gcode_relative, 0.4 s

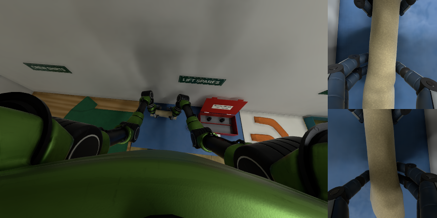R 445 -17 59, 9 37 -93, 100 -2 8, 37, tips 0 -26 145, 12 29 147, -12 28 147. L 447 93 62, 7 -37 -93, -100 2 -8, 37, tips 0 27 145, 12 -29 147, -12 -26 146. Base. Camera 93 6 1014, 38 4 -92, 10 -100 0

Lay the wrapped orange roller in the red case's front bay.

T1 G91 G1 X-21.4 Y11.9 Z42.7 A-0.3 B-7.0 C0.8 S22.6
T2 G91 G1 X-23.3 Y13.3 Z43.3 A0.2 B-7.2 C1.0 S21.8
T2 M100 (thumb) 0.0 -3.7 -0.2
T2 M100 (index) 0.0 2.5 0.1
T2 M100 (middle) 0.0 2.7 0.3
